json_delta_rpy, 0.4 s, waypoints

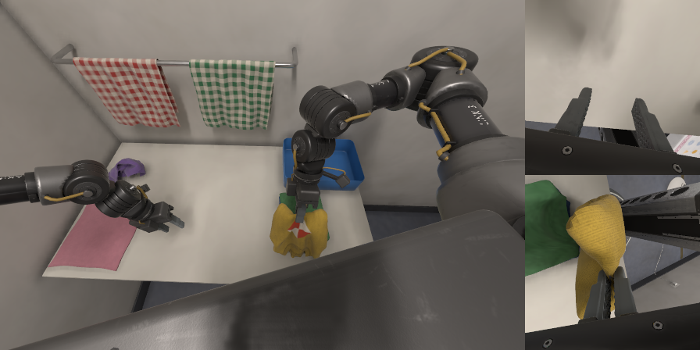R 290 -169 256, -42 16 -90, -86 25 44, 7. L 412 216 121, -10 -29 -95, -11 -95 30, 51. Base. Head -15 56. Camera 119 -19 762, 54 -14 -83, -26 -97 0

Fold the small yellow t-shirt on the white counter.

{"right": {"position": {"x": -16.4, "y": -49.3, "z": -2.7}, "rotation": {"roll": -1.5, "pitch": 1.5, "yaw": 0.3}, "grip": 0.04}, "left": {"position": {"x": 0.0, "y": 0.4, "z": -0.1}, "rotation": {"roll": -0.5, "pitch": 0.2, "yaw": 0.1}}, "head": {"pan": 0.1, "tilt": 0.0}}
